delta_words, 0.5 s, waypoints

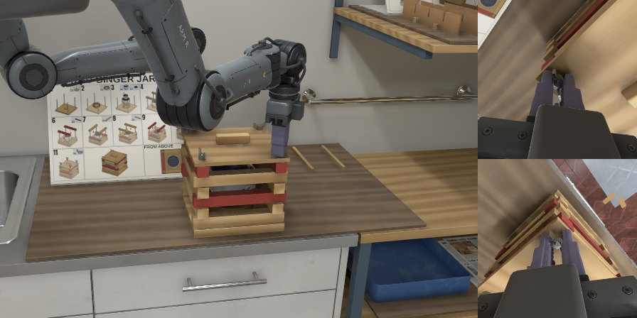R 110 468 1208, 0 100 0, -33 0 -94, 15. L -102 467 1340, 4 100 2, 73 -1 -68, 15. Base. Camera 680, 2 38 92, 100 -4 0

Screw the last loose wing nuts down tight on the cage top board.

R right 1 up 1 near 1 cw 33 close 6 L right 0 tipaway 1 cw 33 tipleft 1 close 6 B500500500
